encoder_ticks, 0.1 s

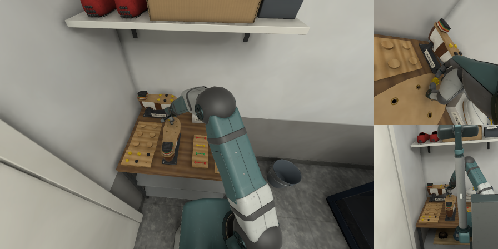R joints -30 44 93 6 0, 610 338 127, 0 0 -100, 86 50 0, 10, tips 20 29 106, 18 65 108, 6 45 69. Torso joints 652. Base. Head 5 50. Camera 17 180 813, 64 6 -77, 9 -100 0
1704,2546,3108,2115,2047,10,20,29,106,18,65,108,6,45,69,652,0,0,2048,2105,2618

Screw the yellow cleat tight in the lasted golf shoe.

1704,2546,3107,2116,2047,11,10,30,106,25,64,108,6,45,69,652,0,0,2048,2106,2618
